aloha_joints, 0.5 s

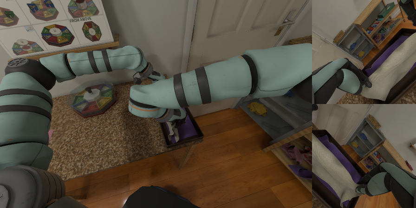R joints 126 16 -91 97 -128 127 -65, 410 60 906, -2 3 -100, 55 -84 -4, 0, tips 13 33 105, 18 43 106, 4 40 105. L joints 98 73 -81 101 121 -57 4, 565 172 918, -2 3 -100, -55 84 4, 0, tips 10 -42 99, 16 -30 100, 4 -49 104. Torso joints 157. Base. Head 20 36. Camera 201 33 1266, 60 28 -75, 33 -94 -8
[1.716, 1.279, -1.406, 1.763, 2.111, -0.993, 0.073, 0.00, 0.010, -0.042, 0.099, 0.016, -0.030, 0.100, 0.004, -0.049, 0.104, 2.199, 0.275, -1.593, 1.698, -2.241, 2.221, -1.135, 0.00, 0.013, 0.033, 0.105, 0.018, 0.043, 0.106, 0.004, 0.040, 0.105, 0.157, 0.000, 0.000, 0.000, 0.351, 0.621]

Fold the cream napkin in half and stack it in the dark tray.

[1.736, 1.161, -1.448, 1.675, 2.079, -1.044, 0.130, 0.00, 0.016, -0.059, 0.089, 0.015, -0.019, 0.093, 0.004, -0.041, 0.101, 2.111, 0.359, -1.581, 1.757, -2.262, 2.147, -1.105, 0.00, 0.015, 0.058, 0.095, 0.016, 0.027, 0.098, 0.004, 0.034, 0.101, 0.157, 0.000, 0.000, 0.000, 0.352, 0.621]
